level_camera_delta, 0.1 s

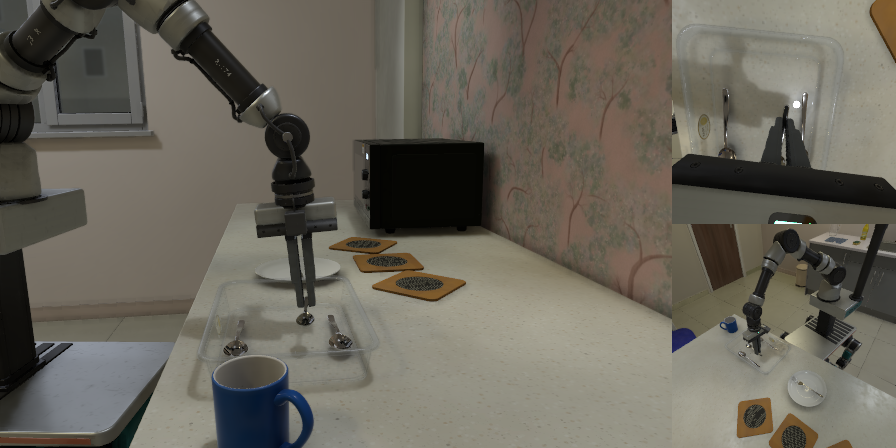R -56 289 843, 8 100 5, 100 -8 3, 7. Camera 349, 0 19 98, 100 2 0

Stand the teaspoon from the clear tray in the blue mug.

R511453485512516487493
